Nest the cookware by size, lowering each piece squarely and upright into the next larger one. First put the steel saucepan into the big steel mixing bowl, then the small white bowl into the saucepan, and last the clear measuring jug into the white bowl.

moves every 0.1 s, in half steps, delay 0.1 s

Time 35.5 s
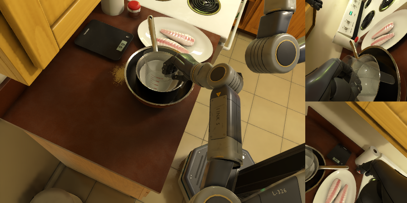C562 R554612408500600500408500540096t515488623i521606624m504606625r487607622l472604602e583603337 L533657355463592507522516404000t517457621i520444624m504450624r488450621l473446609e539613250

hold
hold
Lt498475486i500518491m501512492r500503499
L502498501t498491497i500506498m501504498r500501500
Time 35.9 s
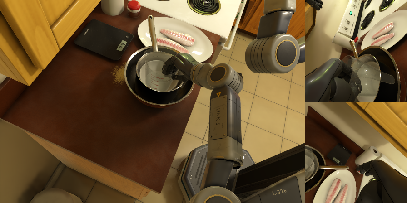C562 R554612408500600500408500540096t515488623i521606624m504606625r487607622l472604602e583603337 L533657355463592507522516404000t517457621i520444624m504450624r488450621l473446609e539613250

Lt500501500i500499500m499499500r500499500l500499500
Lt499502500i499498500m498498500r500497500l500498500
Lt499502500i500497500m499497500r500496500l500496500
Lt499503500i500496500m499496500r500496500l500495500
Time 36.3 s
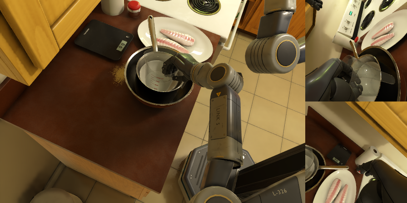C562 R554612407500600500408500540096t515488623i521606624m504606625r487607622l472604602e583603337 L533657355463592507522516404000t518459622i520442624m504447624r488448621l473444609e539613250

L503496499t498510502i501490501m500489501r500490500l500490500
L503494499t498510502r500490500
L503486499t498509502m500492501r500490501l500493500
L504476501t499506501i501498500m500494500r500493501l500494500
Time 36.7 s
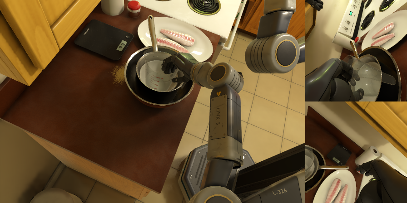C562 R554612408500600500408500540096t515488623i521606624m504606625r487607622l472604602e583603337 L533656355463593507522516404020t516469623i520432625m504437625r488437621l473434609e539612250

L504454498t499506501m500495500r499494500l500495500
L507436493i500499500m500496500l500496500e499458494
Re500500500 L520436470t500507500i500496500m500494500r500494500l499494500e504456476
L536444447t500504500i500497501m500496500r500496500l499496500e511464455
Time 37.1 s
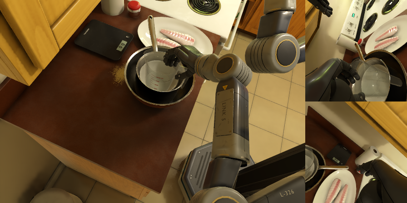C562 R554612408500600500408500540096t515488623i521606624m504606625r487607622l472604602e583602337 L534645354462592507522516404030t515475625i521430625m504431625r487430621l473428609e539607250

L544458431t500507500i500493501m500493500r500493500l500493500
L549470424t500503500i500497500m500497500r500497500l500497500
L550476423t500507500i500493500m500493500r500493500l500493500
L550478423t500503500i500498500m500498500r500498500l500498500e534488431
